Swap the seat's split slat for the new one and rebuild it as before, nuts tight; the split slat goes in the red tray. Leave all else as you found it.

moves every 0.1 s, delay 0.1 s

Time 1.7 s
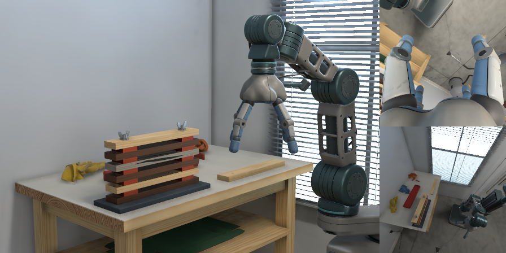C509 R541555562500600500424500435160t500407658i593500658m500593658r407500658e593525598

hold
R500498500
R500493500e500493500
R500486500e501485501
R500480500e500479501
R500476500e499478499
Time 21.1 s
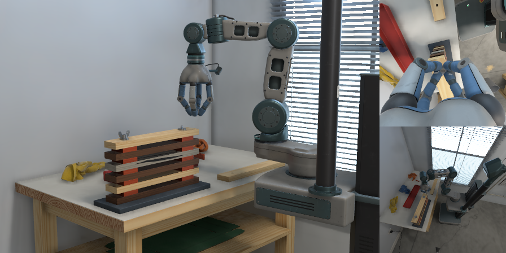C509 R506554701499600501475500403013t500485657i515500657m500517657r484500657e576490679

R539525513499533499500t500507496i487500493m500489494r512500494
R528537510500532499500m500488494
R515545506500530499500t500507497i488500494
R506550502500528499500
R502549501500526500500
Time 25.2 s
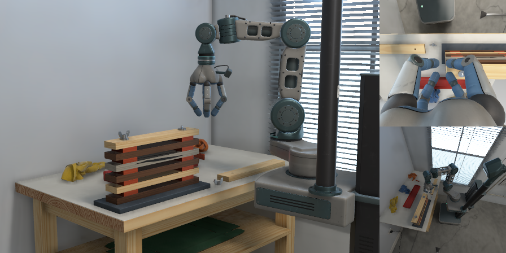C509 R510554697500600500400500498029t500476657i524500657m500524657r476500657e582489689

R457500468
R457500469
R457501469
R457501469
R458500468
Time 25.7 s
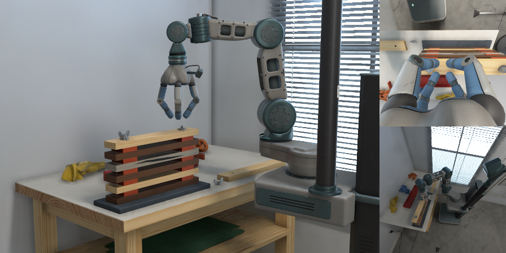C509 R487554680501600500400501498029t500476657i524500657m500524657r476500657e558490684

R458500468
R457500469
R457500469
R458500469e456518482
R460501470e457522483
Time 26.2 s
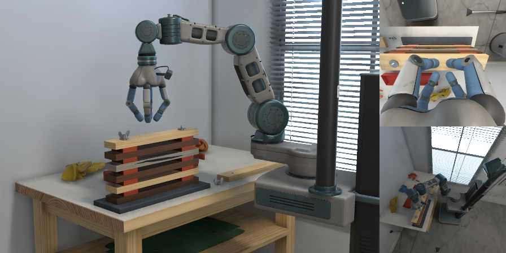C509 R464554662501600500400501498029t500476657i524500657m500524657r476500657e534495673

R467503476e464519483
R475504482
R486502490
hold
R500500501
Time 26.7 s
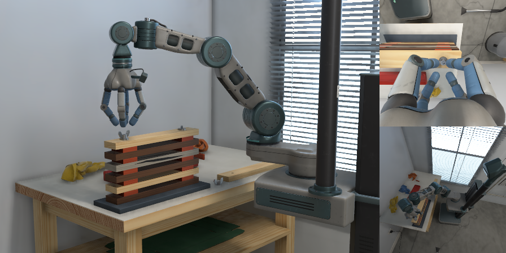C509 R448555650501600500400501498029t500476657i524500657m500524657r476500657e517504665

R501500500
R501502499
R501509500
R501517500
R501521500e505497500
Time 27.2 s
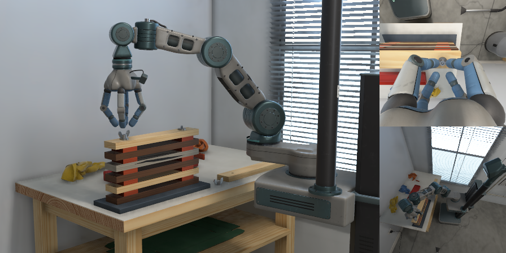C509 R448556650500600500400500498029t500476657i524500657m500524657r476500657e518504666

R500519500e505495497
R500511500
R500504500
hold
hold
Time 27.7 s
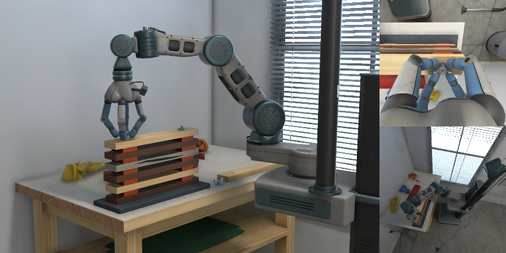C509 R448564650500600500400500498029t500476657i524500657m500524657r476500657e519503665

Rt500504500i496500500m500496500r504500500
hold
Rt500504500i496500500m500496500r504500500
Rt500504500i496500500m500496500r504500500
Rt500504500i496500500m500496500r504500500
Rt500504500i496500500m500496500r504500500
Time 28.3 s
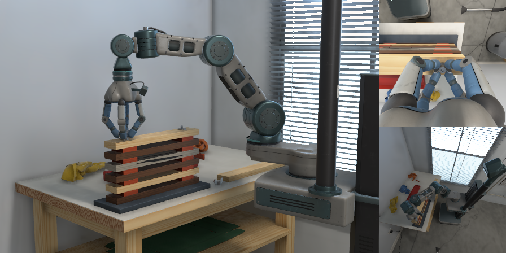C509 R448564650500600500400500498020t500481657i520500657m500520657r480500657e519503665

Rt500505500i495500500m500496500r504500500
Rt500499500i495500500m500501500r499500500
Rt500502499i497500499m500497499r503500499
Rt500506497i492500495m500491495r510500495
Rt500508496i490500494m500488494r512500494
Rm500490495
R500499501500497500500t500506497i491500495
